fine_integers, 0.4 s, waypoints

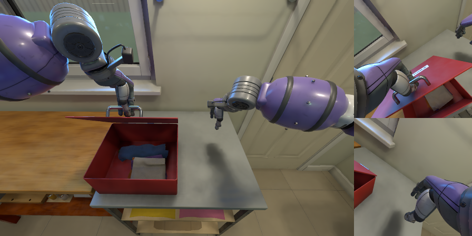R 491 -159 1062, 0 0 -100, 100 0 0, 50, tips 15 14 125, 21 79 125, 4 79 126, -13 79 122. L 402 146 1181, -26 -4 -96, -97 3 26, 0, tips 15 -43 122, 23 -49 125, 4 -47 124, -13 -47 122. Base. Head 0 42. Camera 85 0 1442, 74 0 -67, 0 -100 0
49150,-15892,106235,-22157,-22262,-20,4973,1461,1409,12461,2129,7877,12525,389,7887,12564,-1270,7943,12168,40230,14586,118090,20400,-20832,-2292,0,1479,-4273,12236,2279,-4864,12512,410,-4679,12363,-1256,-4690,12152,0,0,0,-9,7312

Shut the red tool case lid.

49129,-15902,106232,-22133,-22218,152,5005,1475,1386,12461,2125,7896,12526,393,7893,12560,-1267,7961,12170,36528,14602,114877,20186,-20683,-2572,48,1896,-6265,11341,1879,-3265,11812,494,-4178,12146,-1256,-4683,12152,-83,33,1,-17,7272
